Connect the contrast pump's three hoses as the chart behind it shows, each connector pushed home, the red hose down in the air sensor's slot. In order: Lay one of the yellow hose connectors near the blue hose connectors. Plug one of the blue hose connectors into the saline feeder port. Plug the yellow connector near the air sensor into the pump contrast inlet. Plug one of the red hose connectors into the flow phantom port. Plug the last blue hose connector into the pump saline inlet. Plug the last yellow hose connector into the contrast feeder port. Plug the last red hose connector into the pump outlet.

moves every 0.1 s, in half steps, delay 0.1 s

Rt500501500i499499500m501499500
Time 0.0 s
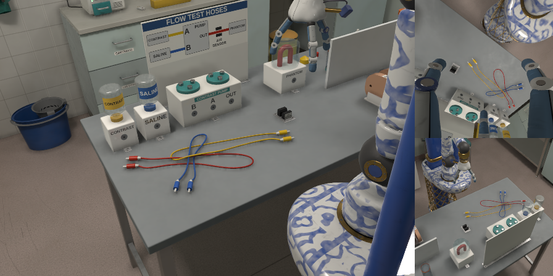C535 R554599483500600501415500447142t500418647i571541647m429541647e583542406

Rt500503500i494497501m506497501
Rt500521506i478488506m522488506
Rt500525506i478488505m522488505
Rt500522504i478487503m522487503
Rt500513501i478487501m522487501
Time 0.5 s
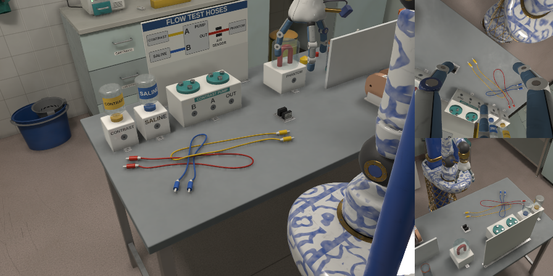C535 R554599483500600501415500447103t500440652i551530652m449530652e583542406

Rt500509499i479488499m521488499
Rt500509499i482489499m518489499
Rt500510497i483490497m517490497
Rt500512496i484491497m516491497
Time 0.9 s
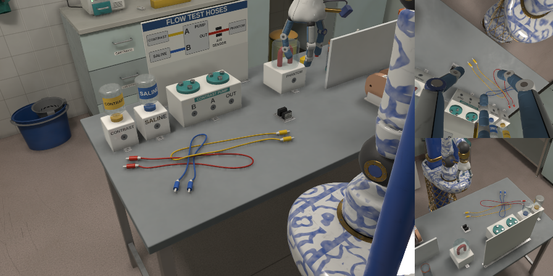C535 R554599483500600501415500447057t500453652i527516651m473516651e583542406

Rt500511496i485491497m515491497
Rt500507497i487492497m513492497
hold
hold
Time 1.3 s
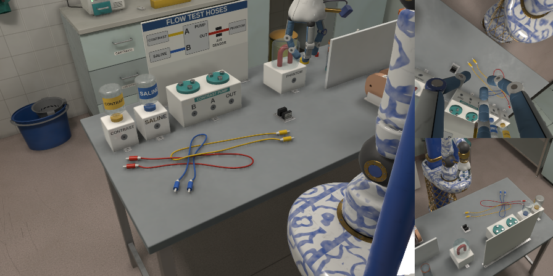C535 R554599483500600501415500447022t500466647i510506648m490506648e583542406

Ri498499499m502499499 B504502497
B512507489
B522512481
B527515477
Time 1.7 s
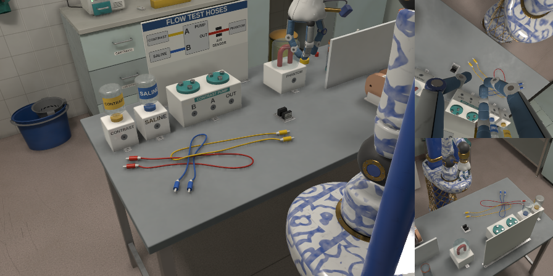C535 R553599485500600501414500448017t500466647i507504647m493504647e579542409

B524513480
B514508488
hold
hold
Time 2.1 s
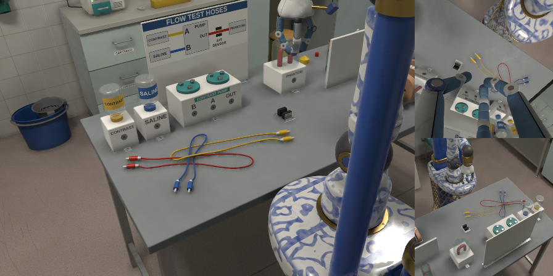C535 R549599491500600500412500452017t500466647i507504647m493504647e573542413

hold
hold
hold
hold
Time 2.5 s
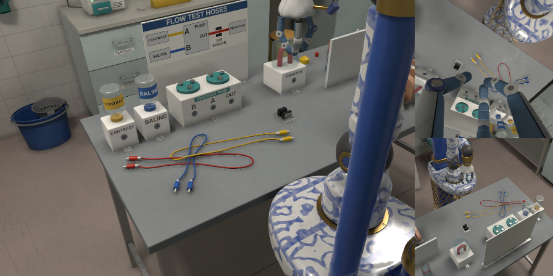C535 R549599491500600501412500452017t500466647i507504647m493504647e573542413

R498510502498494498500
R494524502494486498500
R490542506490474494500
R488558508488464492500
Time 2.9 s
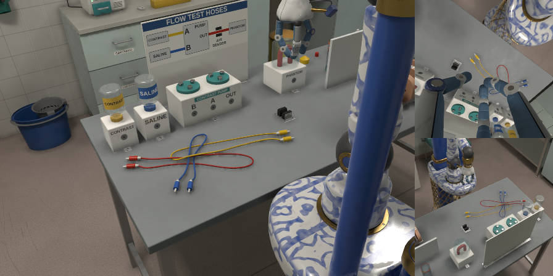C535 R548604491502600497417500444017t500466647i507504647m493504647e571542416

R482576510486452488500
R480590509484444484500
R478600509485438480500
R476604509487436478500
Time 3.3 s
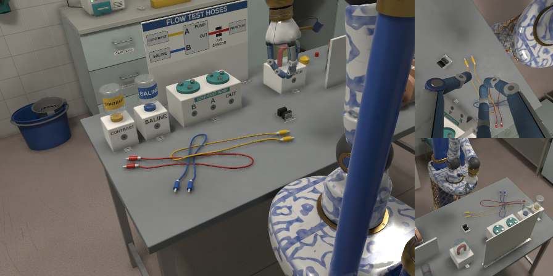C535 R545622493517598489445500416017t500466647i507504647m493504647e562544426

R476604509491436476500
R478602509493438476500
R480602507495442478500
R482600508499446478500
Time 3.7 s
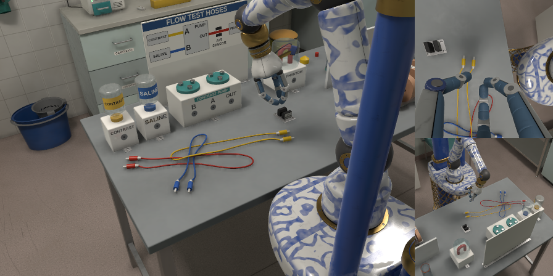C535 R541644496538592494487499401018t500466647i507504647m493504647e550549435

R484588506502454482500
R486570504502464486500
R490550502502474490500
R494532502502482494500
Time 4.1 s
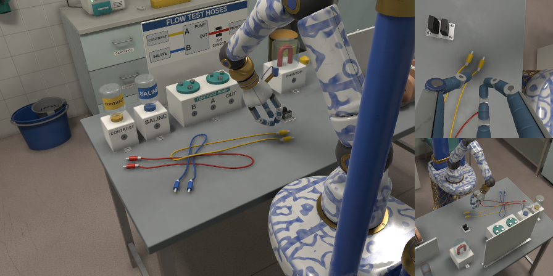C535 R538659497548588506513499401018t500466647i507504647m493504647e543552439

R498514500
R500504500502498500500
hold
hold
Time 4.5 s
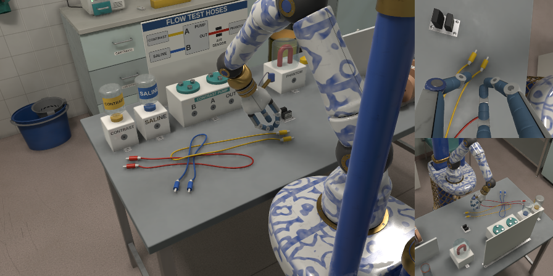C535 R538662497549587509519500402018t500466647i507504647m493504647e541554440

R514508500
R528518501
R542530501500502500500
R548538499500504500500
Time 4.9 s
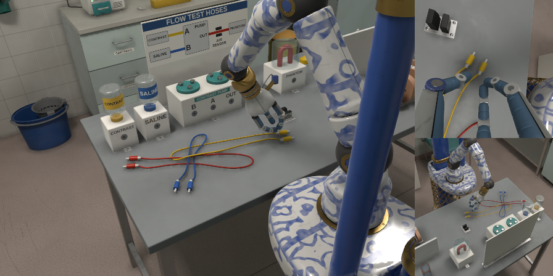C535 R543666497549587509518500402018t500466647i507504647m493504647e541554442

R538544499e490512516
R522546501e482516518
R508536500e482516516
R504524500
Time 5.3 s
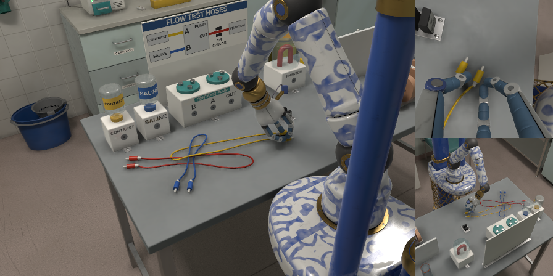C535 R548675497549587508517500401018t500466647i507504647m493504647e538557445

R500512500
hold
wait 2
R500502500
R500506500
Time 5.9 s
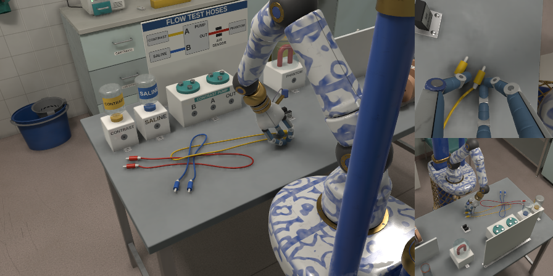C535 R548676497549587509517500401018t500466647i507504647m493504647e537558446

hold
hold
hold
Rt500505500i496498500m503498500
R500502500
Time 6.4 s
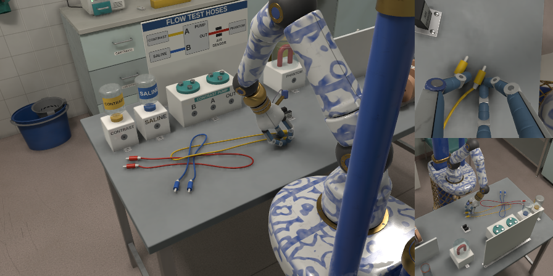C535 R548677497549587509517500401016t500467647i507504647m494503646e537558446

R500504500t500505500
R500506500t500505500
Rt500505500
R502506500t500505500
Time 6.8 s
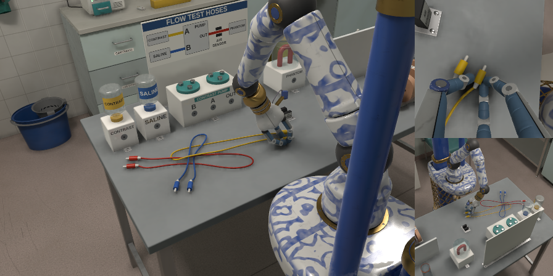C535 R548677497549587509517500401011t500473647i508503649m496502646e537558446

Rt500503500
Rt500512495i480490487m515491490
Rt500524488i467483472m528484475
Rt500533481i459479457m536480461
Rt500531482i460480458
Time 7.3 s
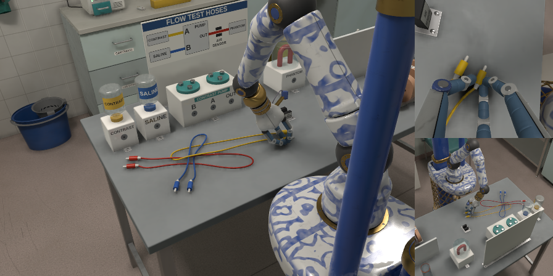C535 R548677497549587509517501401006t500477645i506500647m497501645e537558446

hold
R500502498m535480463
R500488498
R500468498
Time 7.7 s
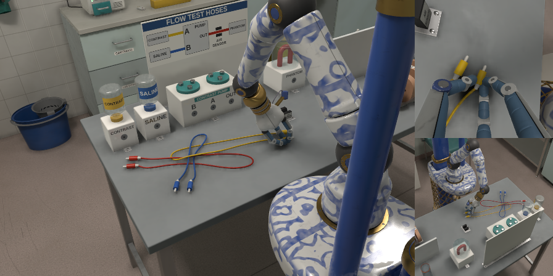C535 R548677497549587509517500401005t500478645i507500647m497502645e537558446

R492442496500504500500t500527484i462481462m533481466
R480426489500508500500t500522489i467484471m527484475
R462416483498514500500m528484475
R451412477498520500500t500525487i464482466m531482470
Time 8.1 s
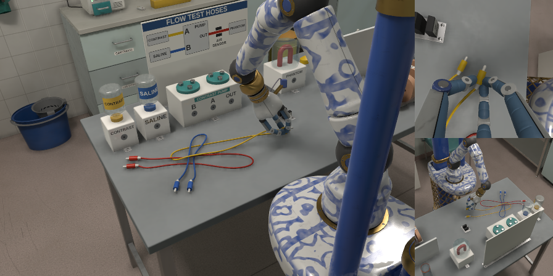C535 R544662495549587506511501401005t500478645i507501647m497502645e543553440

R441410472500528498500t500528484i461481461m533481465
R433412468500534498500t500530482i460480458m535480462
R427414468498538500500t500529483
R425416468498542500500
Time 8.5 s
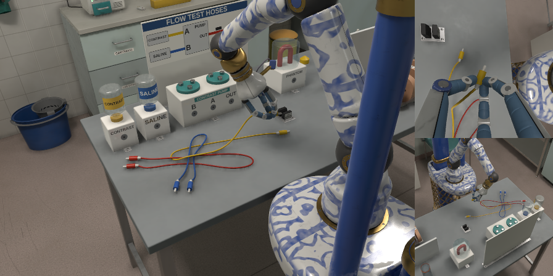C535 R530644489549587495489501401005t500478645i507500647m498502645e544551435

R425418468498544498500m534480463
R423420468498546498500
R419426468498548500500
R413432468498550500500e460524511
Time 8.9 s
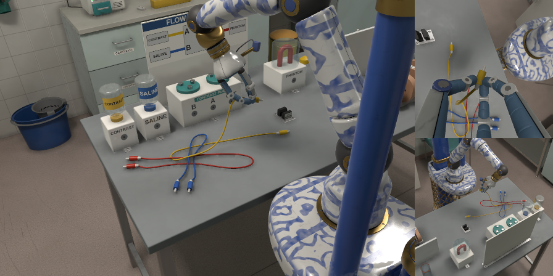C535 R514627481545587480458500409005t500478645i507500647m498502645e539553436

R407442467498552500500
R403452467498554498500
R401456467498556498500
R401462467500556500500e463534527
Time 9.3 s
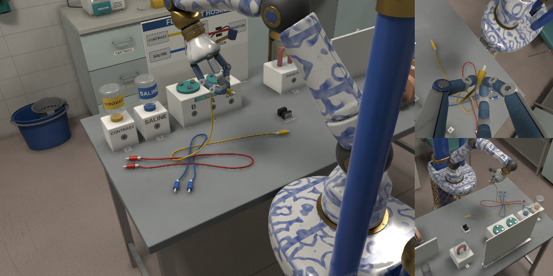C535 R494616474535587464427500431005t500478645i507500647m498502645e530559439

R415472472500548500500e493528548
R431478476498542500500e516526568
R438480482498538502500e520528569
R429484478500544502500e499530546
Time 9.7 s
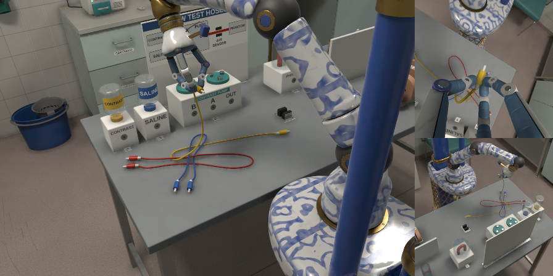C535 R478610469522587456410501456005t500478645i507500647m498502645e530565450

R413492472500554502500
R403502469498558502500
R403510469498560502500
R407514471498558500500
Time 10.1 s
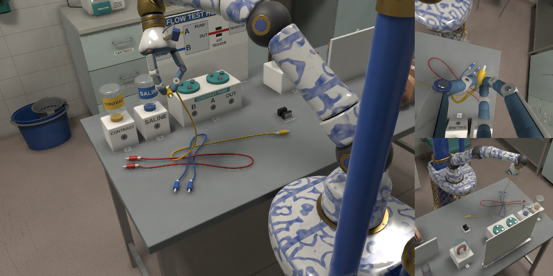C535 R461609463506587451401500489005t500478645i507500647m498502645e526569452

R413512472500556500500
R425510476500548502500
R437508480500540502500
R454508487500528502500
